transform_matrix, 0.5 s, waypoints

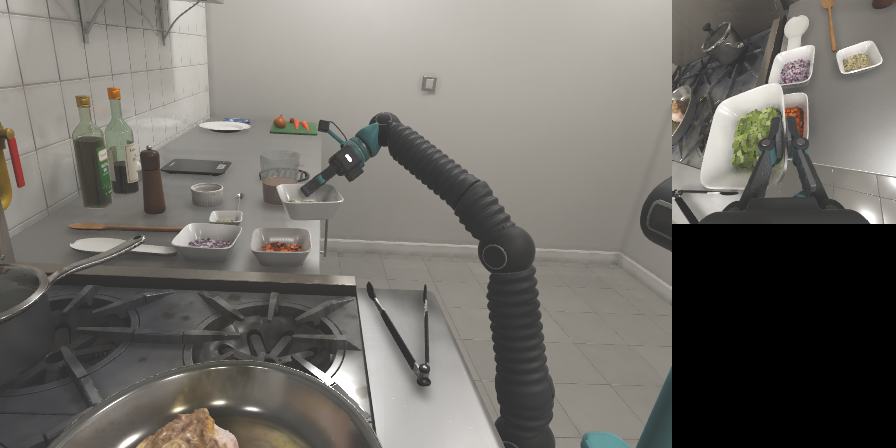R 545 -262 143, 74 37 -56, 16 -91 -39, 4. Camera 527 666 436, -5 -93 -37, -100 3 6
matrix: 0.649 0.160 0.744 0.545 -0.203 -0.906 0.372 -0.262 0.733 -0.392 -0.556 0.143; gripper: 0.004

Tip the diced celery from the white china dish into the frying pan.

matrix: 0.675 0.322 0.664 0.560 -0.084 -0.861 0.502 -0.123 0.733 -0.394 -0.554 0.152; gripper: 0.000
